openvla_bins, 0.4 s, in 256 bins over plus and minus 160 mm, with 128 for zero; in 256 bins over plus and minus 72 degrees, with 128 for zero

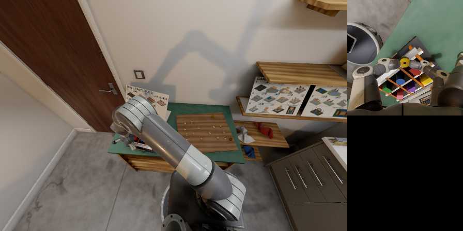R -332 222 929, -3 57 82, -52 -71 48, 19, tips 0 -23 158, 30 126 155, 0 20 160, -30 126 155. Base. Camera 1792, 0 -61 -79

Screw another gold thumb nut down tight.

129 128 128 128 180 196 7 128 128 128 128 128 128 128 128 128 128 128 128 128 128 128
